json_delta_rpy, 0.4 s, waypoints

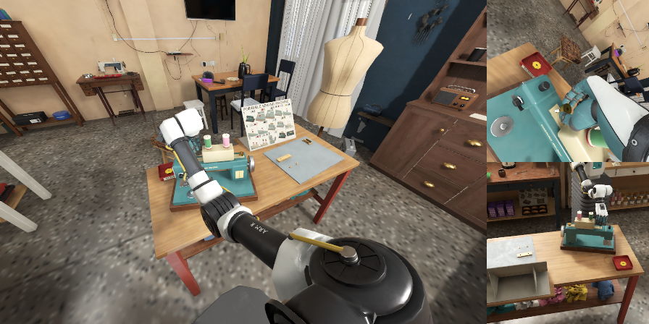R 667 -259 242, -1 -14 -99, 100 -7 0, 15, tips 15 32 124, 21 61 126, 3 63 125, -12 56 122, -27 58 109. Base. Head -39 38. Camera 76 -59 682, 58 -49 -64, -63 -77 2

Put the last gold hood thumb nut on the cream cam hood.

{"arm": {"position": {"x": 0.6, "y": -0.2, "z": -2.1}, "rotation": {"roll": 0.0, "pitch": -0.3, "yaw": -0.1}, "grip": 0.01, "thumb": {"thumb_x": 0.0, "thumb_y": 11.9, "thumb_z": -4.0}, "index": {"index_x": 0.0, "index_y": -8.0, "index_z": -3.0}, "middle": {"middle_x": 0.5, "middle_y": -6.9, "middle_z": -2.8}, "ring": {"ring_x": 0.0, "ring_y": -0.1, "ring_z": 0.0}, "little": {"little_x": -0.1, "little_y": -0.1, "little_z": 0.0}}, "base": {"forward": 0.1, "left": 0.2, "turn_left": 0.0}}
